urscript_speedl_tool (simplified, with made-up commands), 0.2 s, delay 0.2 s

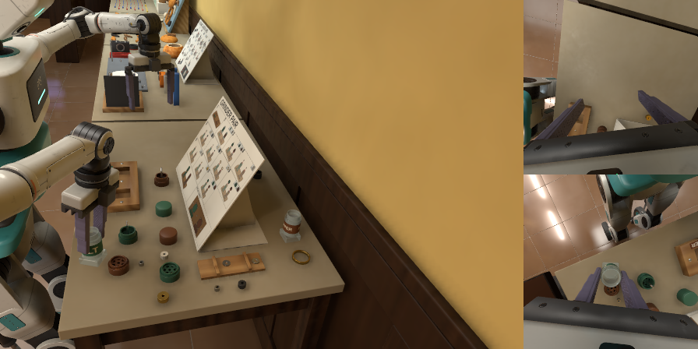R -319 612 670, -13 99 2, 24 1 97, 45. L -326 509 1268, 0 100 0, 78 0 63, 128. Base. Camera 693, 6 51 86, 99 -11 0

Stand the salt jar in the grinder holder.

right: speedl(in_tool([0.148, 0.230, 0.006, -0.08, -0.01, 0.80]), a=5)
right: rq_move(177)
left: speedl(in_tool([0.000, 0.000, 0.000, 0.00, 0.00, 0.00]), a=5)
left: rq_move(0)
set_base([0.000, 0.000, 0.00])
